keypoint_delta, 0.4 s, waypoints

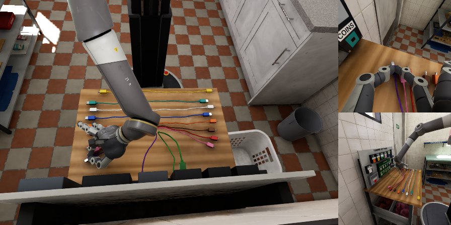R -204 732 196, -68 71 -19, -34 -8 94, 0, tips 0 -11 176, 30 122 159, 0 8 178, -30 124 158. Camera 1565, 10 88 47, 99 -11 0

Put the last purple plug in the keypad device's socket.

R484502487501500499501500499t500518491i500488509m500470483r500487510
